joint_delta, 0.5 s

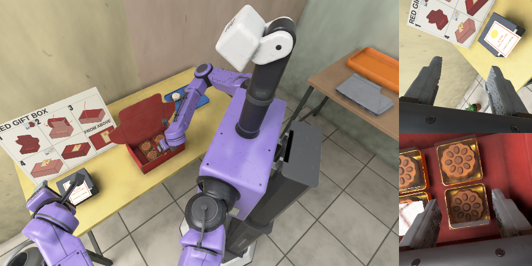R joints 71 32 77 123 2 118 85, 395 -94 42, 40 -22 -89, -49 -87 0, 68. L joints 79 102 115 128 83 56 -89, 493 345 340, 71 -33 -62, -64 6 -76, 61. Torso joints 754. Base. Camera 50 403 940, 20 -57 -80, -92 -39 4

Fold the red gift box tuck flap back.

R621514569572600600438500 B500500500
